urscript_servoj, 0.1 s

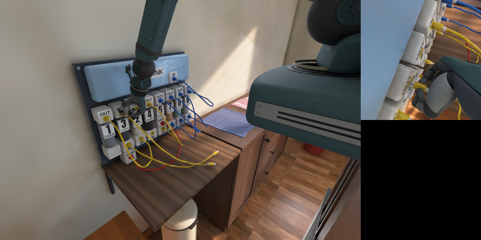R joints -19 52 102 2 129, 624 211 257, 48 66 -58, -1 -66 -75, 1, tips 17 35 106, 18 58 108, 6 45 63. Torso joints 920. Camera 13 476 550, 64 -62 -45, -70 -71 -2
servoj([-0.3297, 0.9119, 1.7785, 0.0413, 2.2500])
rq_move(253)
set_thumb([0.017, 0.035, 0.106])
set_index([0.018, 0.058, 0.108])
set_middle([0.006, 0.045, 0.063])
set_torso([0.920])

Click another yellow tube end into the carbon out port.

servoj([-0.3275, 0.9211, 1.7466, 0.0619, 2.2531])
rq_move(255)
set_thumb([0.022, 0.062, 0.087])
set_index([0.025, 0.031, 0.084])
